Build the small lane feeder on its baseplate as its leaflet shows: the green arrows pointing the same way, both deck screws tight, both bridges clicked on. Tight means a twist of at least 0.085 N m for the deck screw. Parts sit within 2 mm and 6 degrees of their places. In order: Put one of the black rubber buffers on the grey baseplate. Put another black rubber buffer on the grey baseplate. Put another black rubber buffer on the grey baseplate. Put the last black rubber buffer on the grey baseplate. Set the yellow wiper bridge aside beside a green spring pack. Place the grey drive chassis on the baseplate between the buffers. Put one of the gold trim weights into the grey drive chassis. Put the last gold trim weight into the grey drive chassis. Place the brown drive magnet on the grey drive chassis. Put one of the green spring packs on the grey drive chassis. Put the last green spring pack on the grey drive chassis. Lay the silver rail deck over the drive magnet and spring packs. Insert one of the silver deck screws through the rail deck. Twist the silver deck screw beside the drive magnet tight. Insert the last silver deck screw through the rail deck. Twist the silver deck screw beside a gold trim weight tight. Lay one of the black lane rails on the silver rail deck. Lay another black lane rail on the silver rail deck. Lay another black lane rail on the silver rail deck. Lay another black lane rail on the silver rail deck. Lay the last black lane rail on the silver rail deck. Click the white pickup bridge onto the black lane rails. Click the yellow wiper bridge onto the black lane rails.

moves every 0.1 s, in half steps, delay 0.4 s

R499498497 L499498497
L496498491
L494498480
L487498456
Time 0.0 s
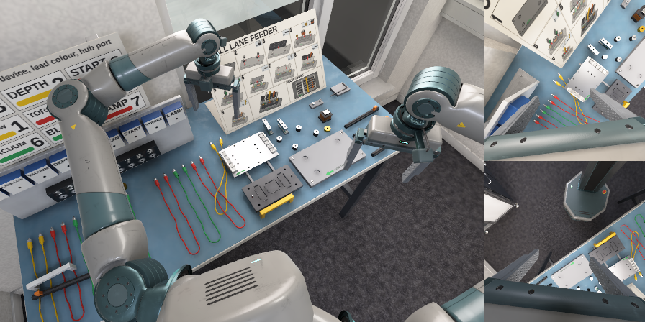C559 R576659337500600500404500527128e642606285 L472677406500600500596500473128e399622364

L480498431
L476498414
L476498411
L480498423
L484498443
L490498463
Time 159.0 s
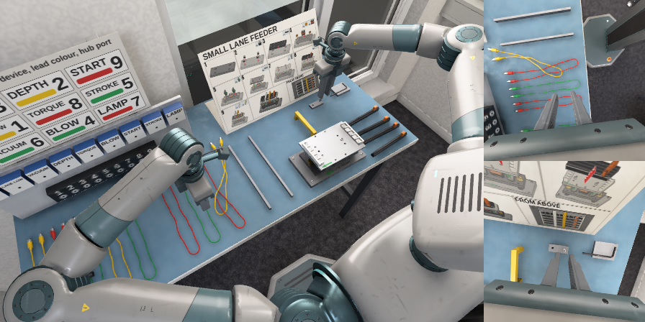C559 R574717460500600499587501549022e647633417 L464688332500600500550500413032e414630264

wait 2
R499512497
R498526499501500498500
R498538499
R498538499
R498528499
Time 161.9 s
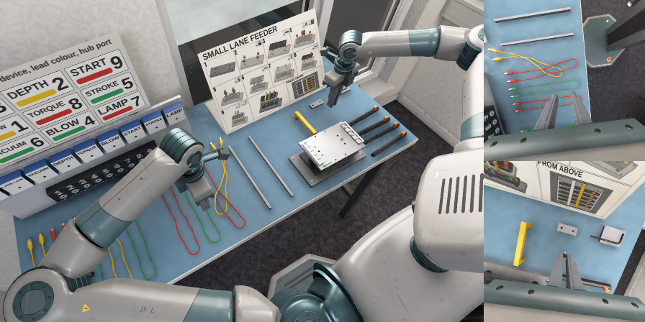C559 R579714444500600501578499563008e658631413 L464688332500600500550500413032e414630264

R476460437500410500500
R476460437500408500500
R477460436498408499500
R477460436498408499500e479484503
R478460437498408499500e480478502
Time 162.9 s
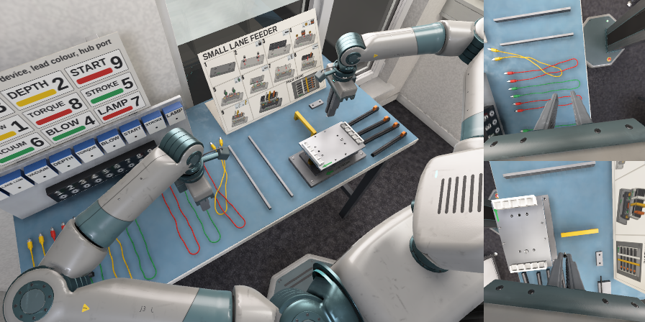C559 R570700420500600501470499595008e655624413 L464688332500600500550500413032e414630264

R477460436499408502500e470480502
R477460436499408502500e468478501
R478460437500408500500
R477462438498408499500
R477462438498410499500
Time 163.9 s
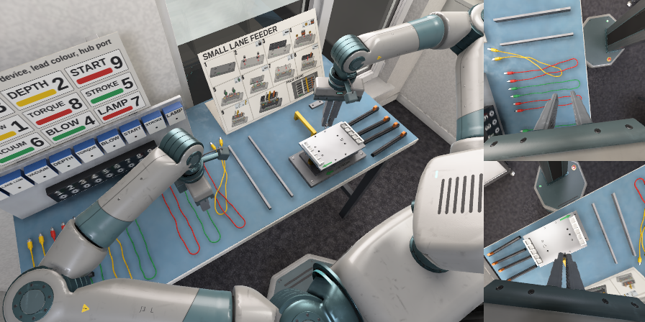C559 R561685396500600500400500503008e644617414 L464688332500600500550500413032e414630264

R496586481499472502500e480552516
R499594487499484502500
R500576493
R500550496
R502526497
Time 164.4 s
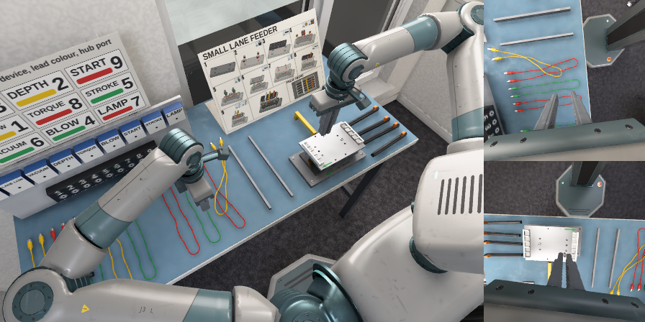C559 R557685387500600500409501458008e637617415 L464688331500600500550500413032e414630264

R501512498
hold
hold
R503500499
hold
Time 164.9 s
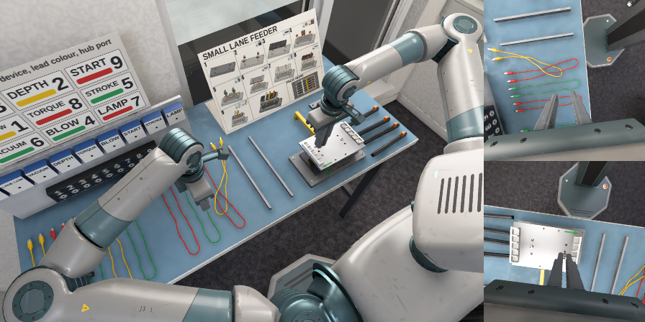C559 R557699386500600500412500452008e635625417 L464688332500600500550500413032e414630264

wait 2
R502504497
R500510496
R500516496501500498500
R502518497
R501518498
R503518499
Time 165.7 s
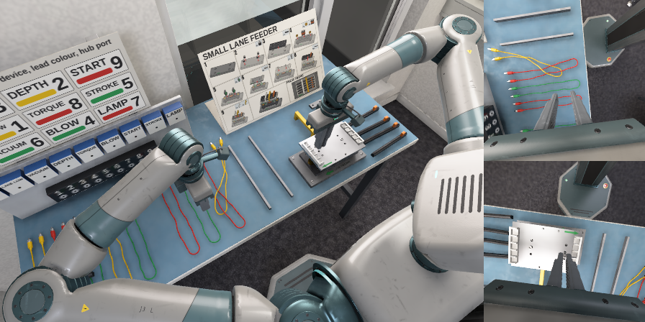C559 R557700386500600500412500452008e636626417 L464688332500600500550500413032e414630264

R503516499
R503514499
hold
hold
hold
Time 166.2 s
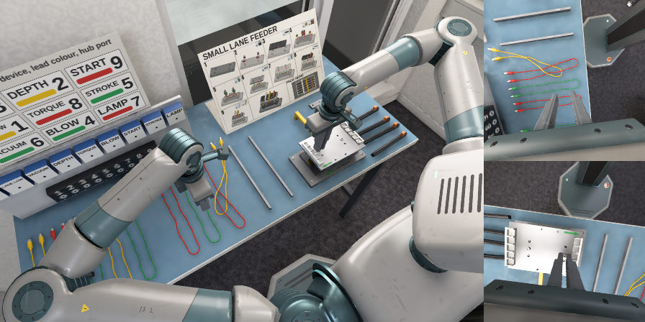C559 R556703386501600500412501452008e634628418 L464688332500600500550500413032e414630264

R503500499500524500500
R504500498500550500500e503494499
R506500499500586500500
R508500498500612500500
R508500498501632503500e509488496
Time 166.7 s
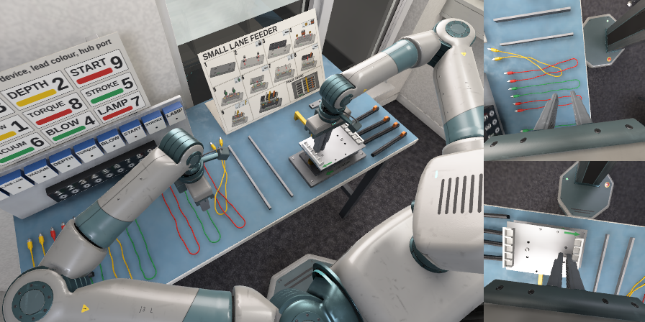C559 R557705386501600500412501452008e634629418 L464688332500600500550500413032e414630264

R509500496501640503500
R508500495502642501500
R508500495500644500500e502486497
R507500493500644500500e498484496
R507500493500644500500e500482496
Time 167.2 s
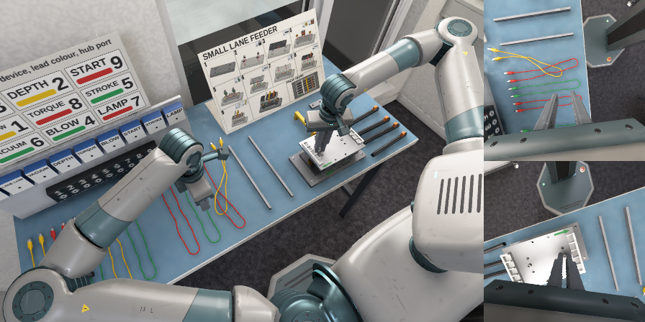C559 R557705386501600500400501504008e635628418 L464688332500600500550500413032e414630264

R505500492500644500500e499484497
R504500490500644500500e497486498
R503500492500644500500e495486497
R501500491500644500500e492486497
R500500493500644500500e492486497
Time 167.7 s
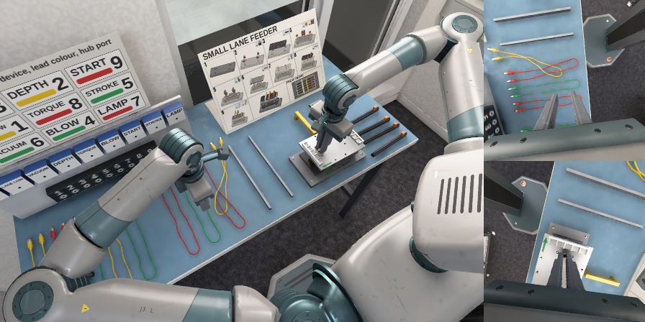C559 R558705385500600500447500585008e636624417 L464688332500600500550500413032e414630264

R498500492502642501500
R499500494502626501500
R499500494500602500510
R500500496500566500504e494492498
R501500498500536500500
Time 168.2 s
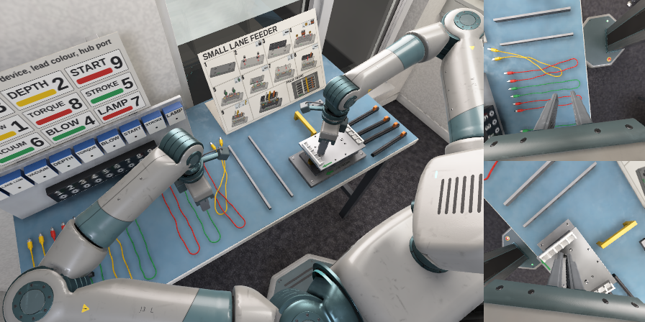C559 R558705384500600500540500592008e635621416 L464688332500600500550500413032e414630264

R501500498
R501498498500502500500
R503498499500476500500
R504498500500446500500
R505498503500408500500e505516503
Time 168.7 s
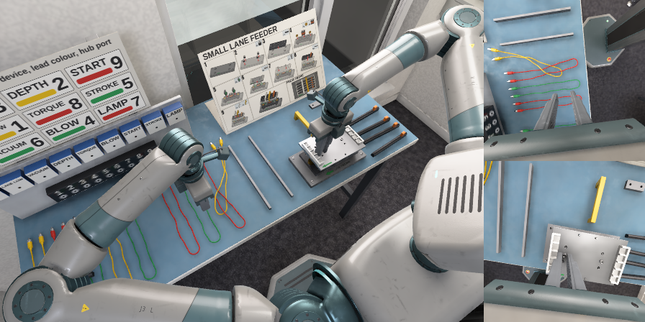C559 R558705383500600500586500550012e634619416 L464688332500600500550500413032e414630264

R505500503500376500500
R507500504500356500500e510518504
R504498505500348500500e507520504
R503498507500344500500
R501498506500342500500e502520504
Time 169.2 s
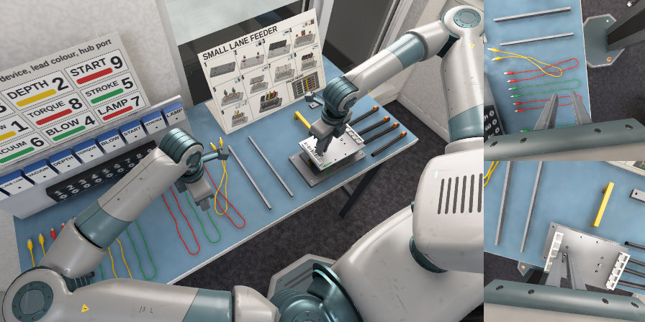C559 R558705383500600500574500567012e634620416 L464688332500600500550500413032e414630264

R500500507498342499500
R498498506498342499500e500516504
R497500505498342499500
R495498504500342500500e495516504
R494498501500342500500
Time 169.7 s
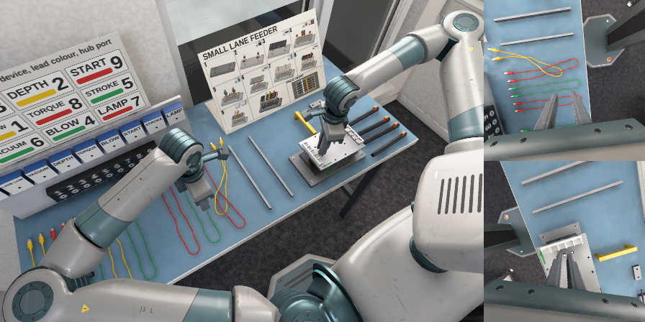C559 R559705385500600500484500599012e636624417 L464688332500600500550500413032e414630264

R494498501500346500500e495512504
R496500500500364500500
R497500498500388500488
R499500497500426500500
hold
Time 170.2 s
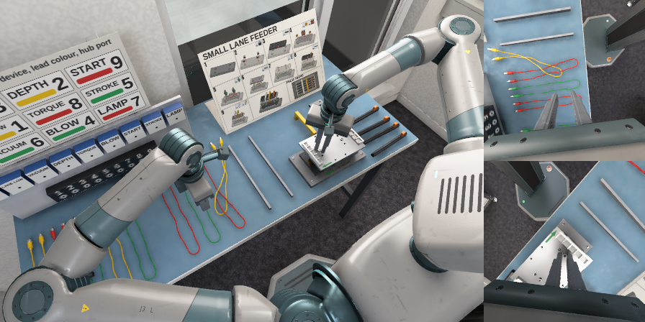C559 R558705386500600500406500534012e636627418 L464688332500600500550500413032e414630264

R501498498
R501498498500498500500
R503498499500524500500
R504498498500554500500
R506498499500592500500e506490499
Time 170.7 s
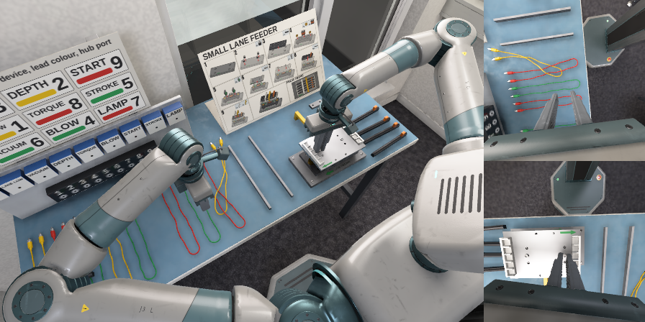C559 R557705386500600500406500466009e635629418 L464688332500600500550500413032e414630264

R508498498500622500500
R509498496500642500500e505484496
R509498496502652501500e509482496
R509498494502656501500e505484496
R507498493502658501500e502484497
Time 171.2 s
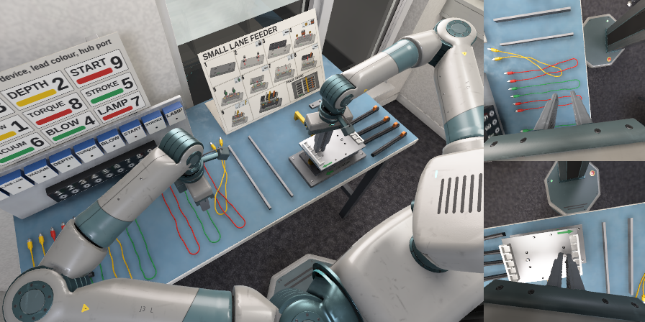C559 R557705386501600500401501486009e635629418 L464688332500600500550500413032e414630264

R505498492500658500500e499486497
R504500490500658500500e501484498
R503500492500658500500e499482497
R501498491502658501500
R498500492502658501500
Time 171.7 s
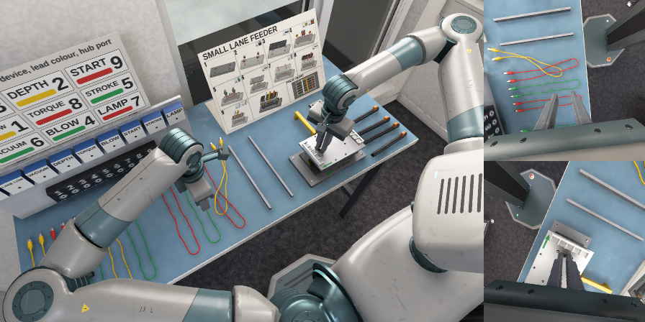C559 R558705385500600500434500575009e636625417 L464688332500600500550500413032e414630264

R498500492502654501500e490484496
R497498493502638501500
R498498496500612500510
R499498497500574500504
hold
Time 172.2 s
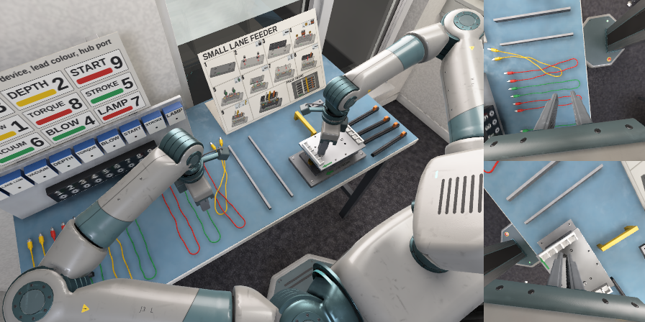C559 R559706384500600500534500594009e635622416 L464688332500600500550500413032e414630264

hold
hold
hold
hold
hold
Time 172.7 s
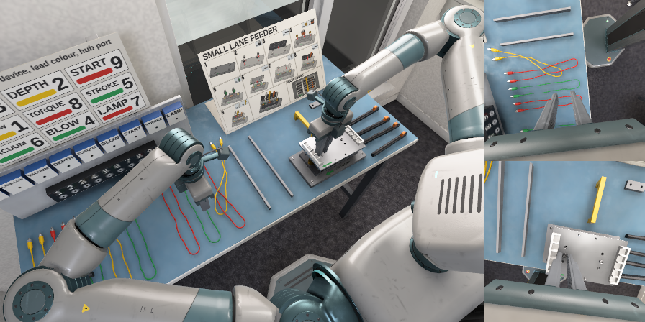C559 R558705383500600500586500550013e634619416 L464688332500600500550500413032e414630264

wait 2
R504500500500476500500
R506500502500448500500e506506502
R508500503500408500500
R508498503500378500500
R507498504500356500500e511516505
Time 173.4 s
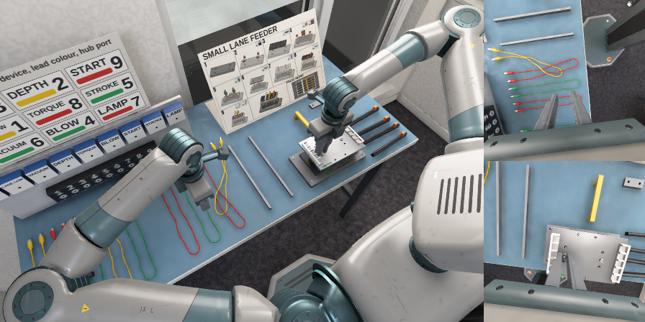C559 R558705383500600500587500549013e634619416 L464688332500600500550500413032e414630264

R504498505500348500500e508518505
R501498506500344500500
R501500506500342500500e504520505
R500500507500342500500
R498498506500342500500
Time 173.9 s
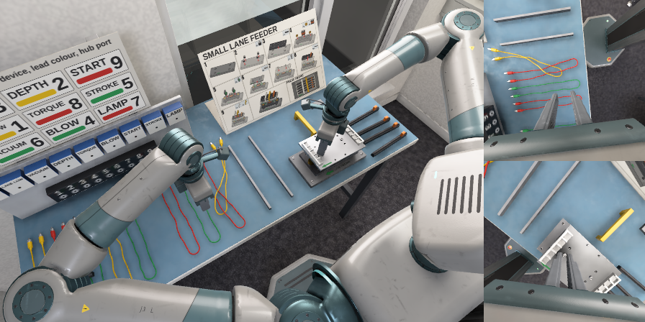C559 R559706384500600500536500593013e636622416 L464688332500600500550500413032e414630264

R497498505500342500500e500518504
R495498504500342500500
R493498503500342500500e495514504
R494498501500346500500
R496500500500364500500
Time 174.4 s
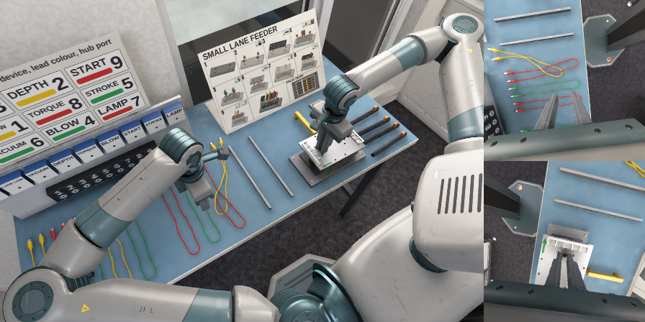C559 R559706385500600500437500577013e636625417 L464688332500600500550500413032e414630264

R497500498500388500487
R499500497500426500500e494504501
hold
hold
R504498498501498498500
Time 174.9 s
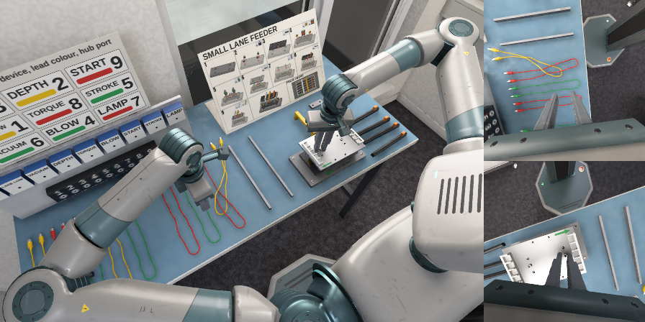C559 R557705386500600500401500488011e636628418 L464688332500600500550500413032e414630264

R506498499501524498500
R506498499500554500500
R508498498500592500500
R508498498500622500500e506492499
R509500496500642500500
